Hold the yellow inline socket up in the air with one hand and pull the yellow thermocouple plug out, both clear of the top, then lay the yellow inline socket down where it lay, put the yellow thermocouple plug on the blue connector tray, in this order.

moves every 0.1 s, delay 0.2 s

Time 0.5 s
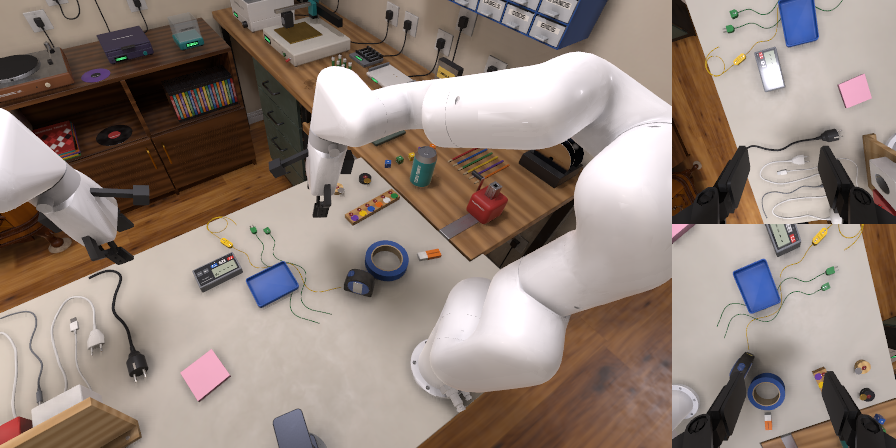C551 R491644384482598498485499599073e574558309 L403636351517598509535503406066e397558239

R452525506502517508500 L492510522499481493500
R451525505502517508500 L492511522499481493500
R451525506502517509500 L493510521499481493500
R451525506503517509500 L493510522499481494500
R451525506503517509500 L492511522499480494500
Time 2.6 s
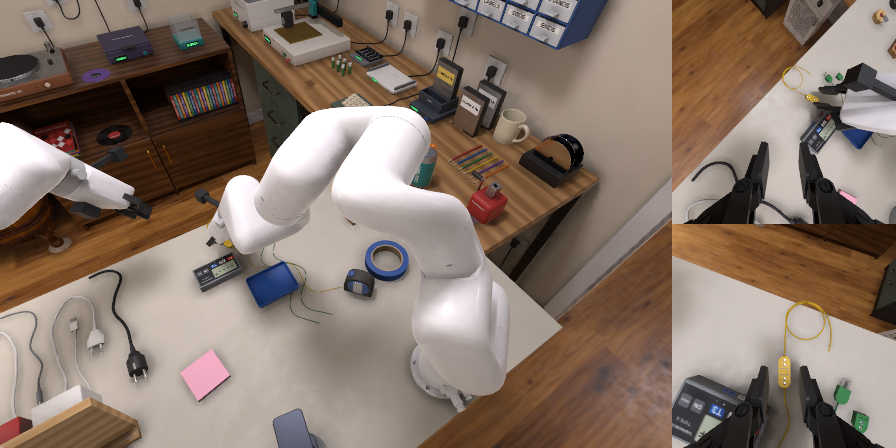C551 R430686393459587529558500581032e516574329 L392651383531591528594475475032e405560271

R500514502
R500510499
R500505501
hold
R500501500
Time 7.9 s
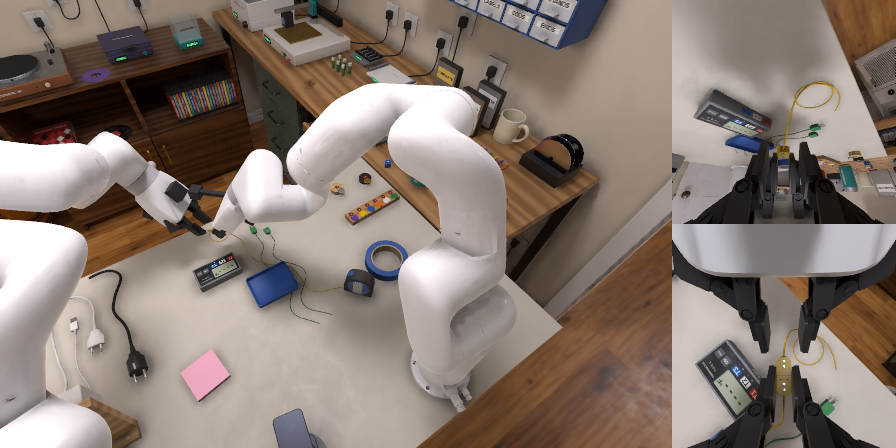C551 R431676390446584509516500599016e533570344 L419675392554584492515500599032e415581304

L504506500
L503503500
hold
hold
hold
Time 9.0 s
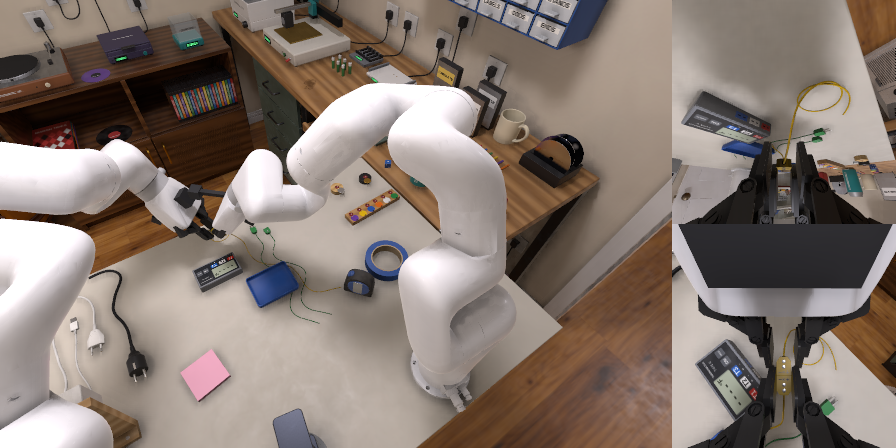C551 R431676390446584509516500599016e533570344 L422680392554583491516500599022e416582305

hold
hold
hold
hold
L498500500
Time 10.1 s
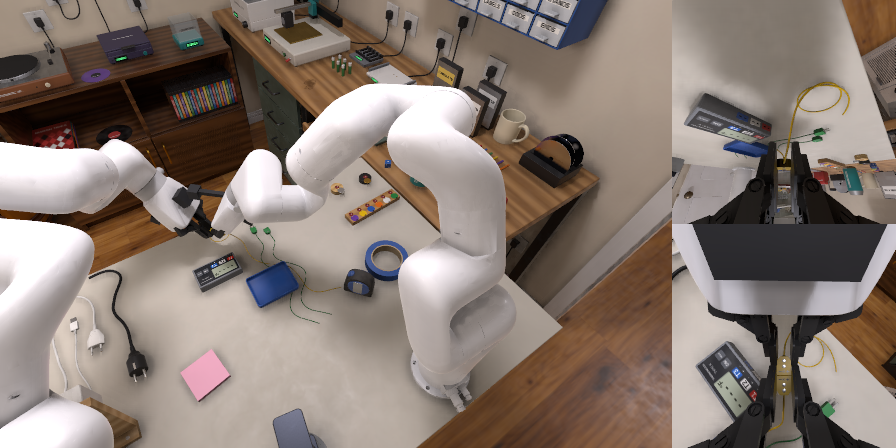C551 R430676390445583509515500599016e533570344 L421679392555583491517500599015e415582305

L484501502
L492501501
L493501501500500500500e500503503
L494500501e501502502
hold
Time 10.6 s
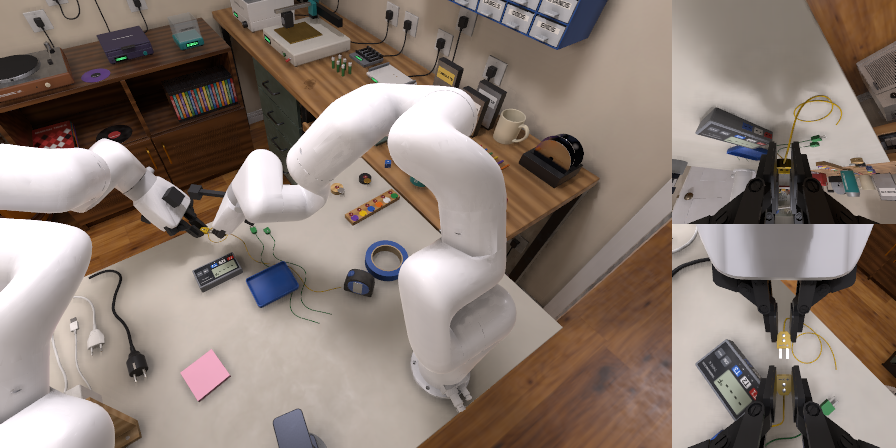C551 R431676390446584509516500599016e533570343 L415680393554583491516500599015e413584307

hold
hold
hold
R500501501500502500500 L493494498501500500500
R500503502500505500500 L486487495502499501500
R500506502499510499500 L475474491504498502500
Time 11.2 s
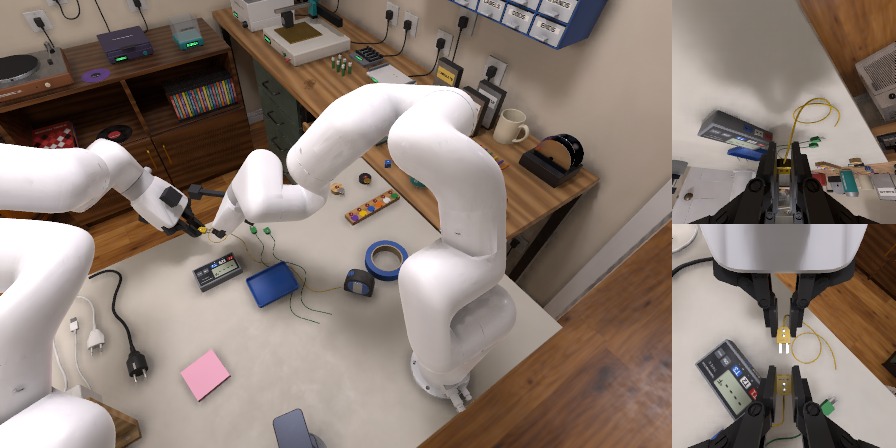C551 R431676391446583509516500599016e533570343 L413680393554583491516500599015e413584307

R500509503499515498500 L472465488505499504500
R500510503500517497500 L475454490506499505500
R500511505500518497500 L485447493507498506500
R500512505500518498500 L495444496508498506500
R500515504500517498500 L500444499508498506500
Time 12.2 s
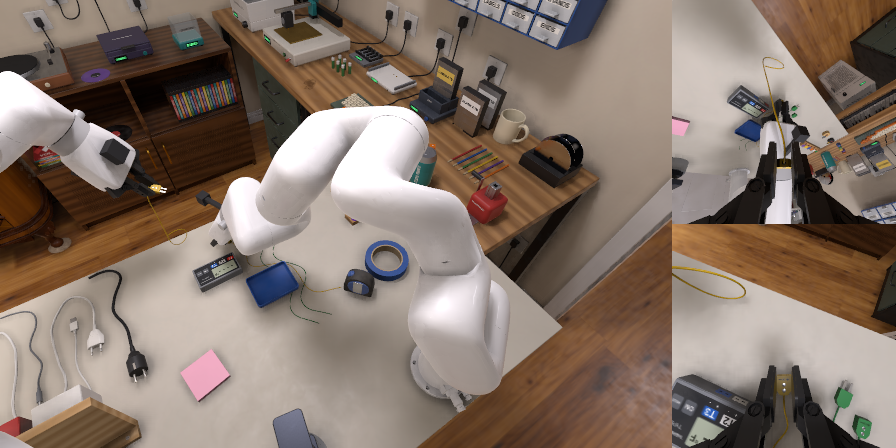C551 R431689394459587529557500582016e516575331 L402634388540590516511478597015e409563279

R500505500500500500516 L528461484506498504500
L538478477
L542492473
L536501477499501500500
L525501484499501499500
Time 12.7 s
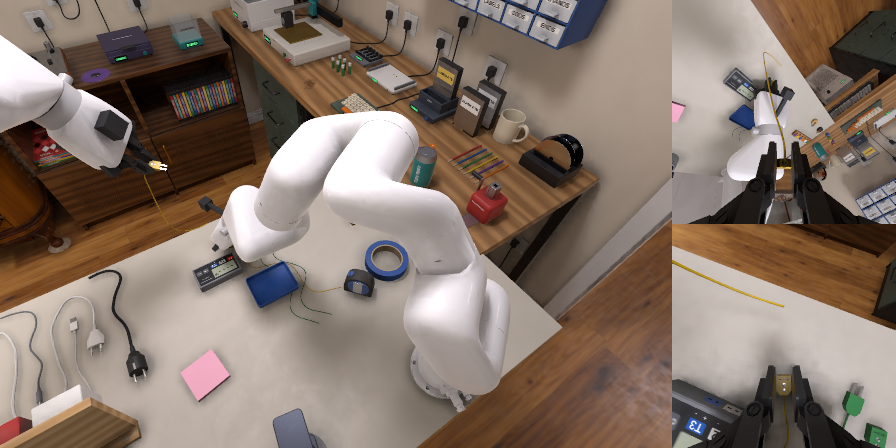C551 R431693394459587529558500581020e513577333 L414614380534591526509469595015e403557259

R500500500 L511501493
hold
hold
L500500500
hold
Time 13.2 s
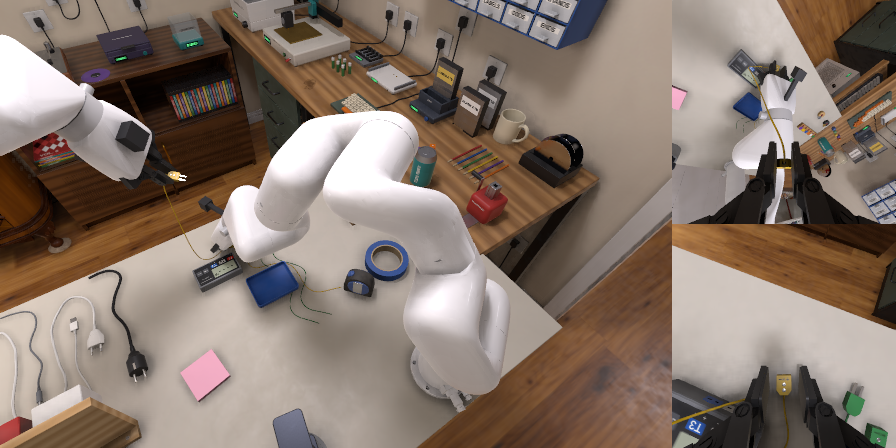C551 R431693394459587529558500582032e513577333 L423615375534591525510470595015e400557252

hold
hold
hold
hold
hold
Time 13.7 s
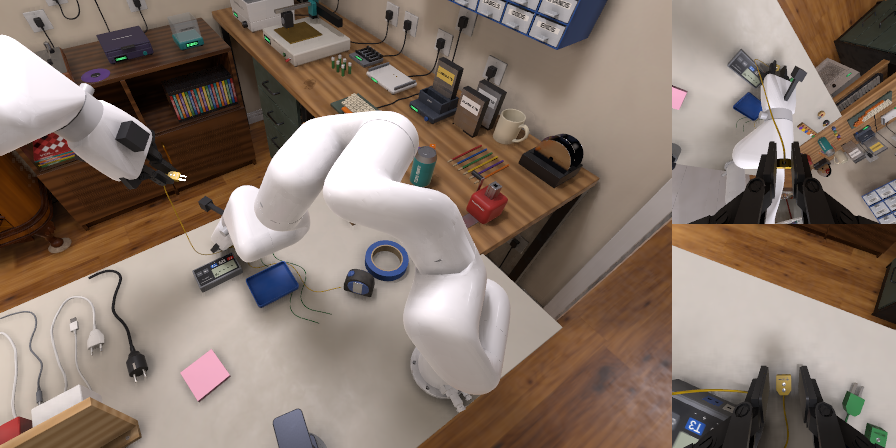C551 R431693394459587529558500582032e513577333 L423615375535590525510470595015e400557252

hold
hold
hold
hold
hold
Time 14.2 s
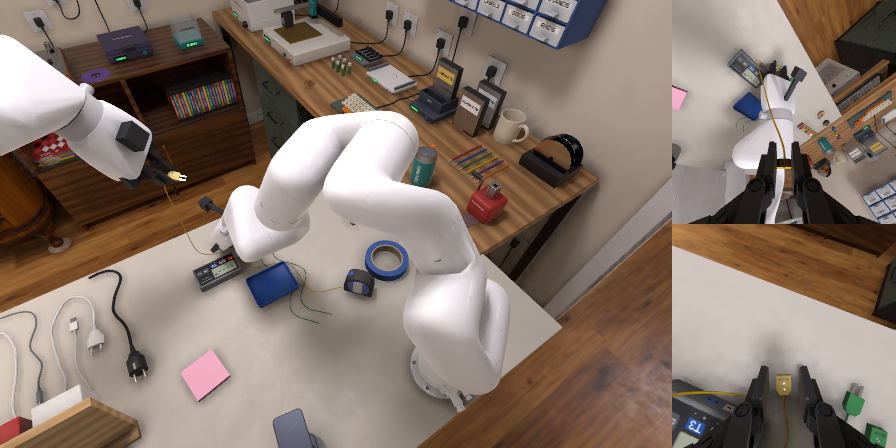C551 R431693394459587529558500582032e513577333 L423615375535590525510470595015e400557252

hold
hold
hold
hold
hold
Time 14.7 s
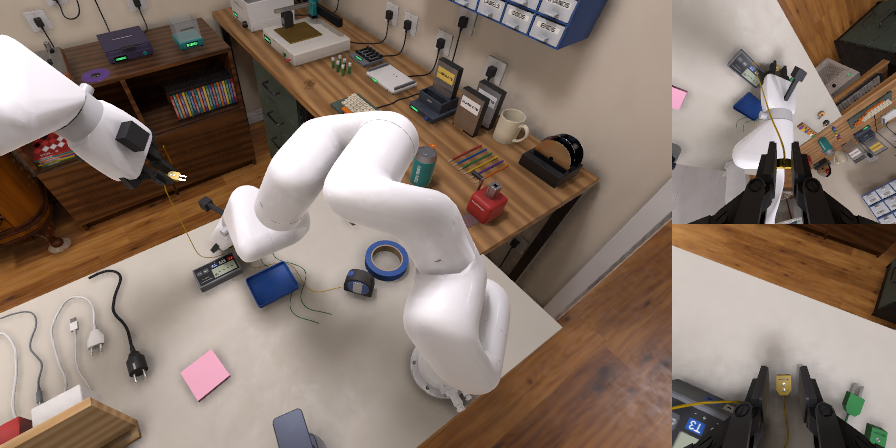C551 R431693394459587529558500582032e513577333 L423615375535591525510470595015e400557252

hold
hold
hold
hold
hold
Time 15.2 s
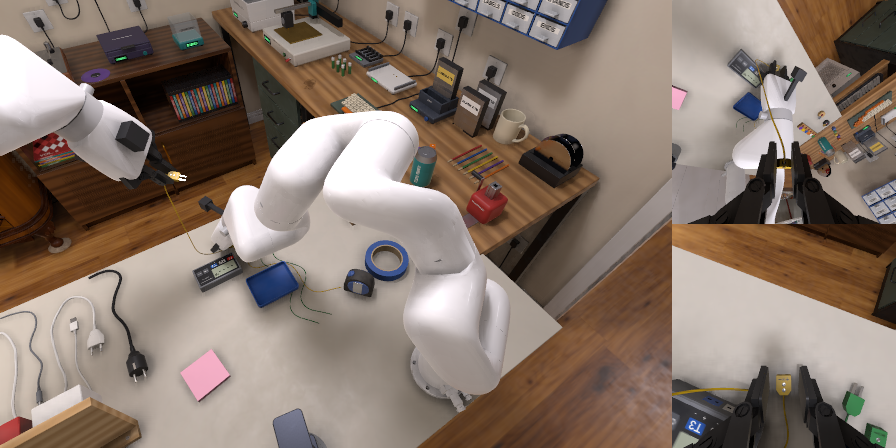C551 R431693394459587529558500582032e513577333 L423615375535591525510470595015e400557252

hold
hold
hold
hold
hold
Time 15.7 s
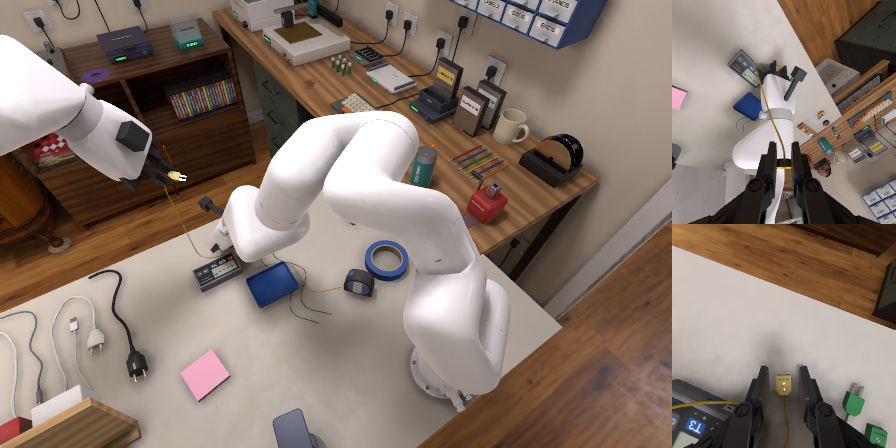C551 R431693394459587529558500582032e513577333 L423615375535590525510470595015e400557252

hold
hold
hold
hold
R501492499 L499500492499500500500e492501493
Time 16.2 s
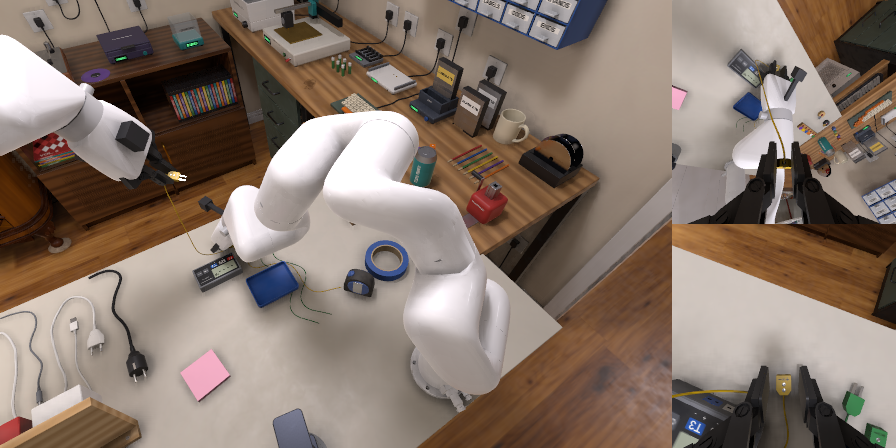C551 R431693394459587529558500582032e513577333 L423615375535591525510470595015e400557252

R502481498 L499502482
R503465498 L503511472498500500500
R509457497499500500540 L510523467496501500500
R518451499499501500540 L518536475495501502500
R529456501499501499540 L523543488495501502500
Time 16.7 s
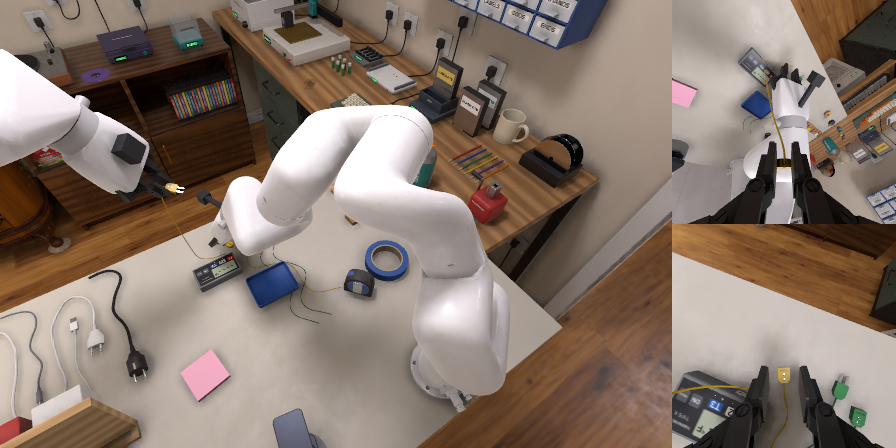C551 R432684393459586529558500582032e516573329 L424618366535591522510473596015e396557247

R540468504499502498540 L528548497494501503500
R547477507499502498540 L526547501495500503500
R552485509499502498540 L527547502496500503500
R553486509499503498536 L527549501496500503500
R554487510498503498500 L528549501496501503500
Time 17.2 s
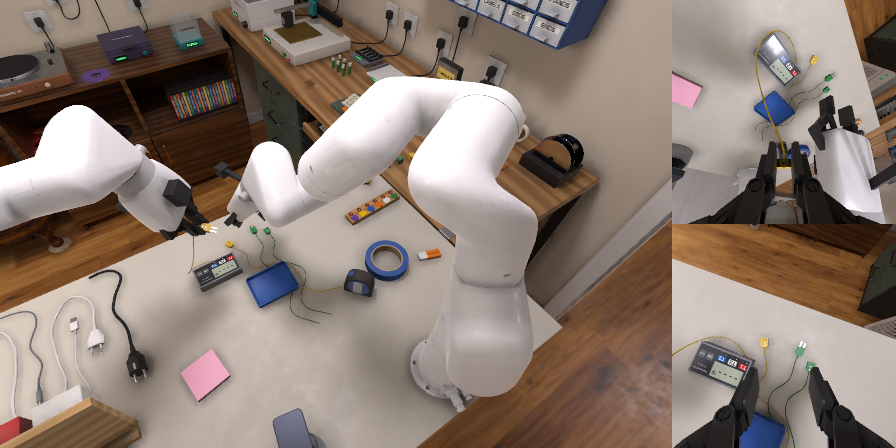C551 R450665394461587529560500580058e536561321 L436640362530594513512482598015e400557250

R553487509498502499500 L527548502495501503500
R554487510498503499500 L526547501495500503500
R553486509499503498500 L526545502496500503500
R552487509499503498500 L524543501497500502500
R550488509499502498500e540504486 L522541500497501502500e528513525
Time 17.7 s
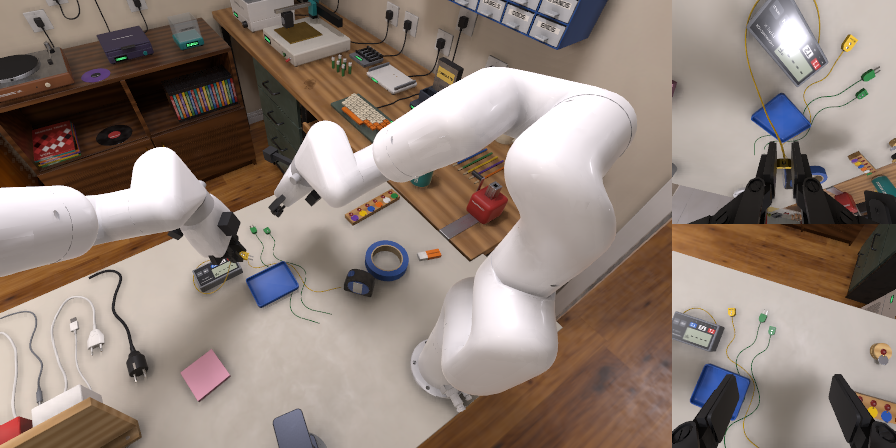C551 R478658399464589529564501577089e559557318 L450665362525597504514493599015e413559266

R539490508 L520537499497501502500
R525493505499501499500 L517532500497500502500
R513497502499501499500 L513527499
L510520498499500501500
R500500500 L505510500
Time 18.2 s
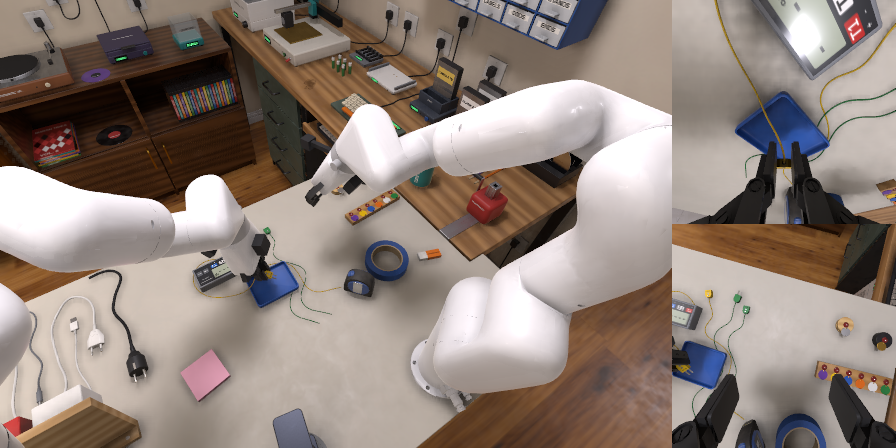C551 R498653402466590529566500575089e577559312 L460685362521598497515500599015e426565278

L502503500
hold
hold
L500503500
L500506500
L500509500
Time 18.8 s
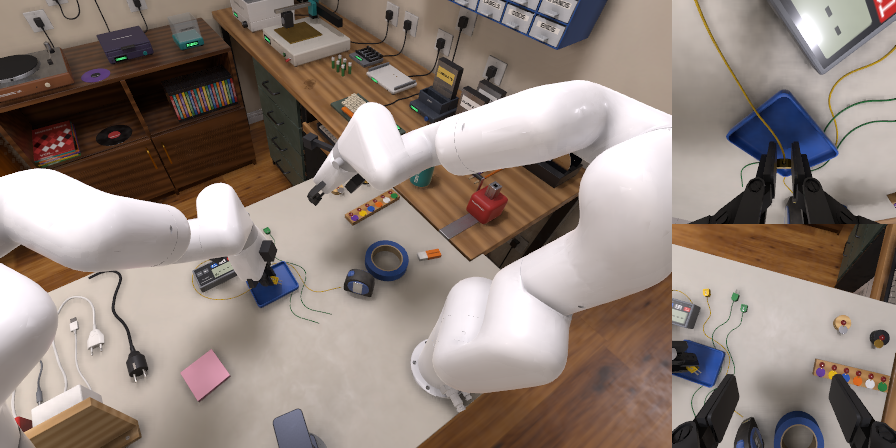C551 R498653402467590529566500575089e577559311 L462688362521598497515500599015e429567281

L500508500
L500507500
L500505500
hold
L500500500
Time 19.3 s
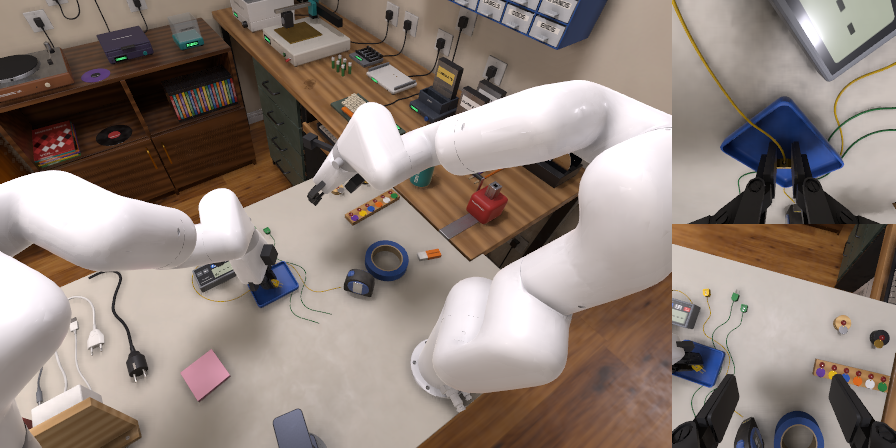C551 R498653402467590529566500575089e577559311 L462692362520598497515500599015e430569283

hold
hold
hold
L500500500500500500517
hold
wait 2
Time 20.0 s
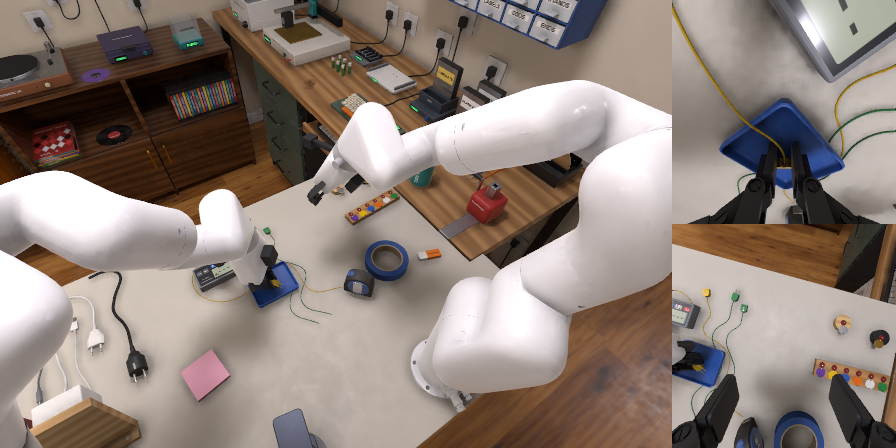C551 R498653402467590529566500575089e577559311 L462693362521598497515500599017e430569283

hold
hold
L499495500
L498488500
L496476502
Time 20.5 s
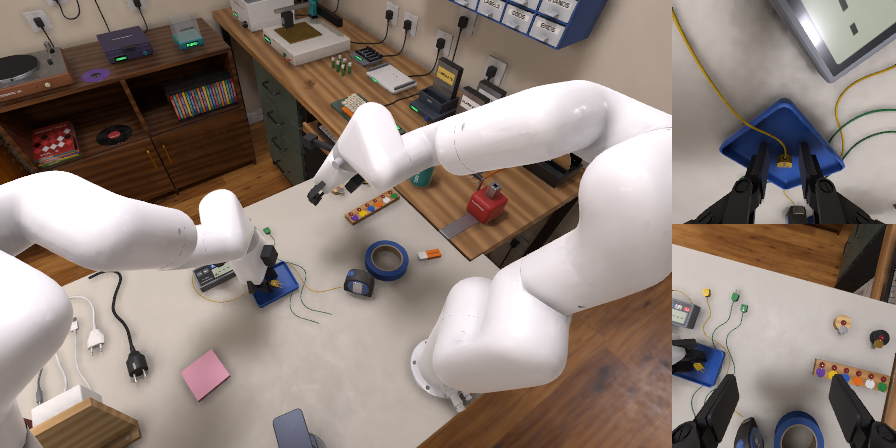C551 R498653402467590529566500575089e577559311 L462693362520598497515500599032e430569283

L492465501501500499500
L486456503504500497540
L479455504507499496540
L474456504510499495540
L472457506512498494540
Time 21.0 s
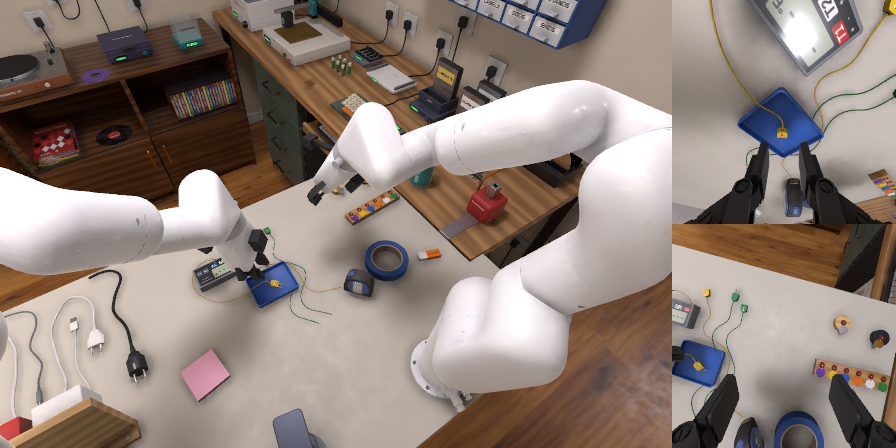C551 R498653402467590529566500575089e577559311 L458676362523597501515495599032e423563276

L474464505510499494540
L481473504507499495540
L490485502504500497535
L496494501502500499500
hold
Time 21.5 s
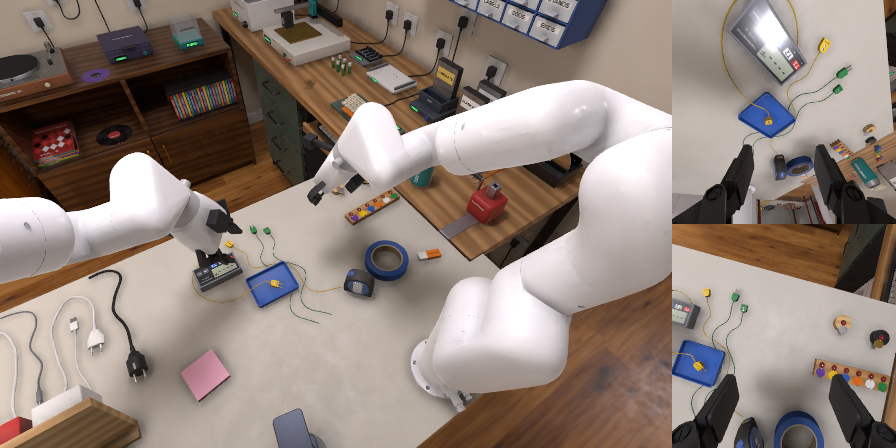C551 R498653402467590529566500575089e577559311 L446658365532593518511477597067e409557261

hold
L500500500
hold
hold
hold
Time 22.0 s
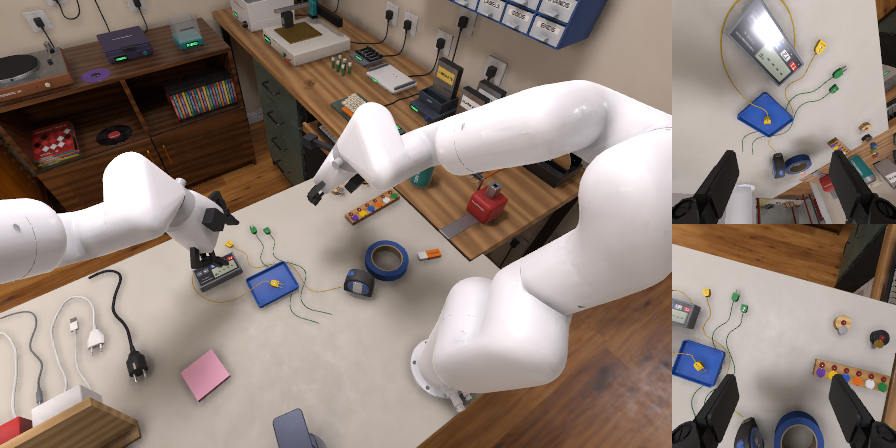C551 R498653402467590529566500575089e577559311 L445657365532593519511476597089e408557260

hold
hold
hold
hold
hold
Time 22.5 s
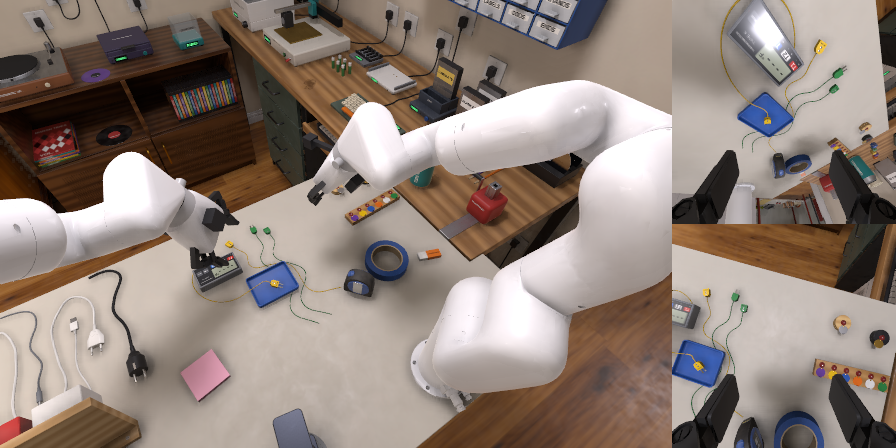C551 R498653402467590529566500575089e577559311 L445657365532593519511476597089e408557260

done
